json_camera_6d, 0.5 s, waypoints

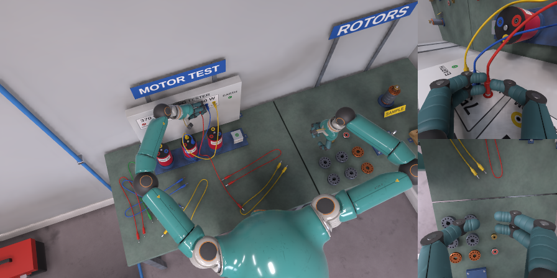R 479 5 1471, -17 39 91, -31 -89 33, 22, tips 0 -20 129, 12 19 130, -12 19 131. L -34 -123 1506, 65 -7 75, -65 47 61, 4, tips 0 12 130, 12 -8 130, -12 -10 132. Base. Camera 1548, -5 -43 -90
{"right": {"position": [0.479, 0.005, 1.471], "rotation": [-0.937, 0.223, -0.268, -0.307, -0.893, 0.330], "gripper": 0.022, "thumb": [0.000, -0.020, 0.129], "index": [0.012, 0.019, 0.130], "middle": [-0.012, 0.019, 0.131]}, "left": {"position": [-0.034, -0.123, 1.506], "rotation": [0.392, 0.883, -0.260, -0.646, 0.465, 0.605], "gripper": 0.004, "thumb": [0.000, 0.012, 0.130], "index": [0.012, -0.008, 0.130], "middle": [-0.012, -0.010, 0.132]}, "base": [0.000, 0.000, 0.000]}

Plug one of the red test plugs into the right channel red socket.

{"right": {"position": [0.479, 0.005, 1.471], "rotation": [-0.937, 0.223, -0.268, -0.307, -0.892, 0.331], "gripper": 0.022, "thumb": [0.000, -0.020, 0.129], "index": [0.012, 0.019, 0.130], "middle": [-0.012, 0.019, 0.130]}, "left": {"position": [-0.039, -0.134, 1.511], "rotation": [0.394, 0.882, -0.257, -0.646, 0.465, 0.605], "gripper": 0.000, "thumb": [0.000, -0.004, 0.119], "index": [0.012, 0.003, 0.124], "middle": [-0.012, 0.005, 0.123]}, "base": [0.000, 0.000, 0.000]}
